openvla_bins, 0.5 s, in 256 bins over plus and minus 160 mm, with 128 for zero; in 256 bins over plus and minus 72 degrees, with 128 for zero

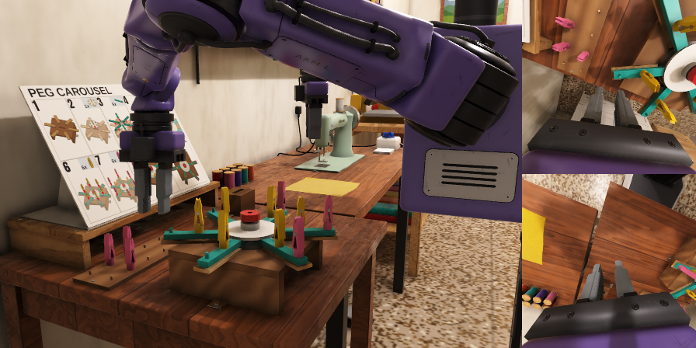R 127 -99 1095, 0 98 21, 7 21 -98, 24. L -177 52 746, 0 99 11, 98 3 -21, 24. Base. Camera 346, -1 -98 -21

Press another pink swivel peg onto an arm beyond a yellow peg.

128 128 128 128 128 128 65 92 154 162 135 148 130 65 128 128 128
